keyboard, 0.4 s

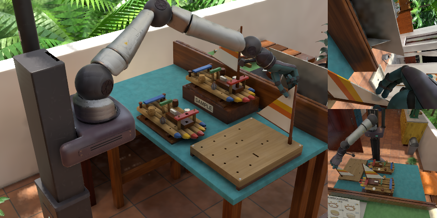R 446 728 1344, 34 82 -46, 81 0 59, 19, tips 15 29 124, 24 63 125, 7 63 125, -10 40 66, -21 39 60. Base. Camera 986, -1 50 86, 100 3 0

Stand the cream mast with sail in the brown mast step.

> x10 thumb 0 2 0 index 0 -5 0 middle 0 -5 0
